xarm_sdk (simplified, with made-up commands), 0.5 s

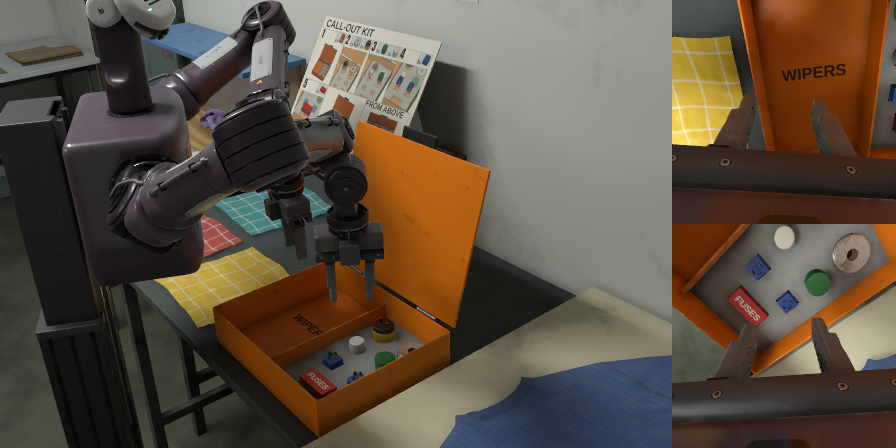R 375 -192 972, 0 0 -100, 98 -18 0, 50. L 315 45 946, 6 2 -100, 23 -97 -1, 51. Base. Camera 168 -1247 1646, 16 88 -45, 98 -20 -6
right.set_servo_cartesian([375.3, -191.5, 971.8, -179.8, -0.1, 79.6])
right.set_gripper_position(384)
left.set_servo_cartesian([314.9, 45.0, 946.0, -179.6, -3.4, 13.0])
left.set_gripper_position(391)
base.move(0.0, 0.0, 0.0)

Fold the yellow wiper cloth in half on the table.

right.set_servo_cartesian([373.2, -189.1, 973.1, -179.9, 0.0, 79.6])
left.set_servo_cartesian([312.8, 47.4, 946.6, -179.7, -3.4, 13.0])
base.move(-77.4, 35.9, 11.1)
